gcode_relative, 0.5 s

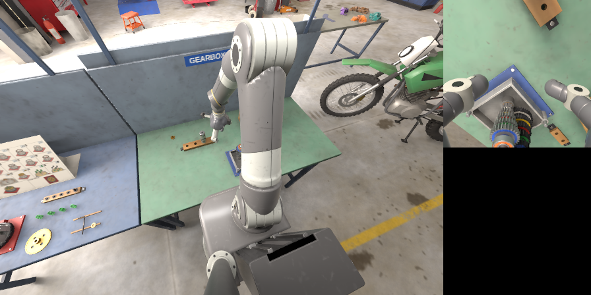R 528 -31 176, 0 0 -100, 77 -64 0, 65, tips 0 -45 171, 30 123 158, 0 43 172, -30 114 166. Base. Head -19 58. Camera 5 134 892, 51 -17 -84, -33 -95 0

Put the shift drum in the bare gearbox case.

G91 G1 X76.6 Y73.8 Z-0.1 A0.0 B0.0 C0.0 S63.2
M100 (ring) 0.0 1.0 -0.9
